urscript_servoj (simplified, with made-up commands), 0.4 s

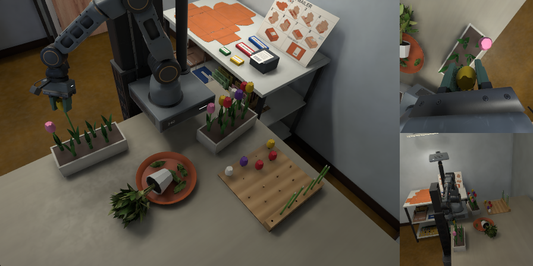R joints 104 9 118 27 45 -76, 19 -414 289, 27 -26 -93, -72 -69 -1, 34. Torso joints 516. Base. Camera 895 -476 1058, -49 41 -77, 59 81 5
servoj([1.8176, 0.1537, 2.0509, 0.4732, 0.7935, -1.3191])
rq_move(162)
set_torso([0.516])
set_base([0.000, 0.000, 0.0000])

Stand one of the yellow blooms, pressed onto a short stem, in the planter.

servoj([1.8139, 0.1897, 2.0804, 0.4954, 0.7288, -1.3545])
rq_move(179)
set_base([0.000, 0.000, -0.0002])
